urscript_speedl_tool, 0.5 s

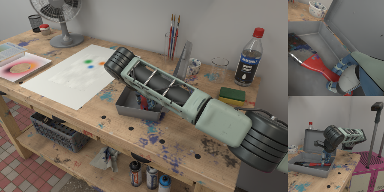R -6 514 620, -18 97 17, 98 16 15, 22, tips 13 22 105, 17 56 106, 4 57 105, -10 56 102, -22 52 91. Camera 547, -1 62 79, 100 1 0

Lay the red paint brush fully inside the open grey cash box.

speedl(in_tool([-0.004, 0.003, 0.025, 0.00, 0.00, 0.00]), a=5)
rq_move(235)
set_thumb([0.000, -0.018, 0.007])
set_index([-0.001, 0.011, 0.004])
set_middle([0.001, 0.006, 0.002])
set_ring([0.001, 0.003, -0.001])
set_little([-0.002, 0.000, 0.000])
